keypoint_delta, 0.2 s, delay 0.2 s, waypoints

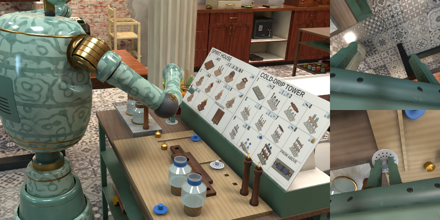R 47 661 1551, 0 100 2, 33 1 -94, 14. L -495 455 1884, 0 100 0, -96 0 29, 110. Base. Camera 1520, 1 37 93, 100 -2 0

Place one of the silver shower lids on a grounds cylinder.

R453379561501500493497500507 L500500500500500501500501500 B500500500
